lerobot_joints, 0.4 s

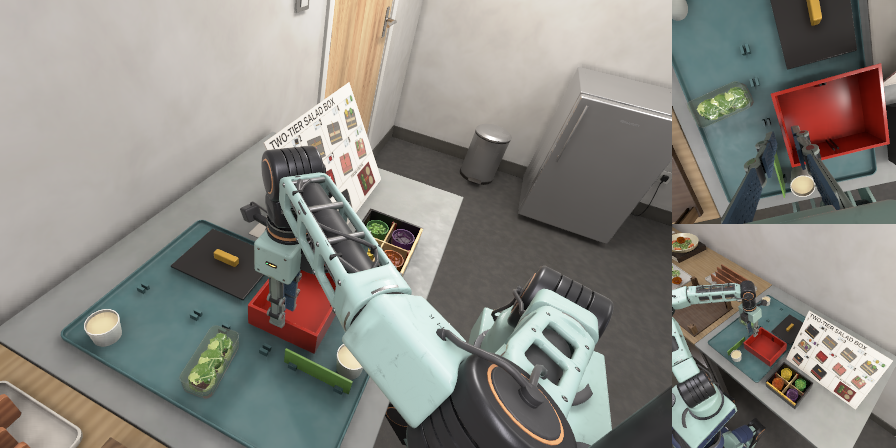R joints -76 68 -101 115 66 89 -42, 429 104 99, 0 0 -100, 2 -100 0, 29. Torso joints 303. Base. Camera 229 491 663, 24 -73 -64, -90 -41 12
{"j1.pos": -75.6, "j2.pos": 68.4, "j3.pos": -100.5, "j4.pos": 115.2, "j5.pos": 66.1, "j6.pos": 89.5, "j7.pos": -42.4, "grip.pos": 21, "t1.pos": 302.7, "forward.pos": 0.0, "left.pos": 0.0, "turn_left.pos": 0.0}

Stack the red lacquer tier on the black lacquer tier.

{"j1.pos": -75.3, "j2.pos": 70.5, "j3.pos": -96.9, "j4.pos": 117.5, "j5.pos": 69.7, "j6.pos": 86.7, "j7.pos": -43.7, "grip.pos": 21, "t1.pos": 300.7, "forward.pos": -0.1, "left.pos": 0.0, "turn_left.pos": 0.0}
